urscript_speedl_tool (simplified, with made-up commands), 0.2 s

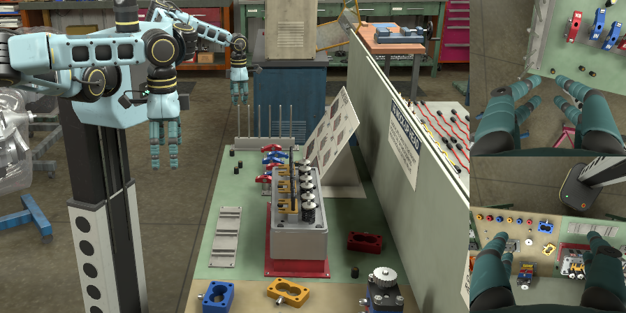R -154 432 1037, 0 100 0, -3 0 100, 112, tips 19 -66 131, 19 66 131, -19 66 131, -19 -66 131. L 3 611 1959, 0 100 -1, 17 -1 -99, 20, tips 19 18 131, 19 -17 131, -19 -18 131, -19 18 131. Base. Camera 831, -1 40 92, 100 2 0

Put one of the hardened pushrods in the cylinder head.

right: speedl(in_tool([0.002, 0.001, -0.001, 0.00, 0.00, 0.00]), a=5)
right: rq_move(0)
right: set_thumb([0.000, 0.000, 0.000])
right: set_index([0.000, 0.000, 0.000])
right: set_middle([0.000, 0.000, 0.000])
right: set_ring([0.000, 0.000, 0.000])
left: speedl(in_tool([-0.040, -0.111, 0.019, 0.00, 0.00, 0.00]), a=5)
left: rq_move(209)
left: set_thumb([0.000, 0.000, 0.000])
left: set_index([0.000, 0.000, 0.000])
left: set_middle([0.000, 0.000, 0.000])
left: set_ring([0.000, 0.000, 0.000])
set_base([0.000, 0.000, 0.00])
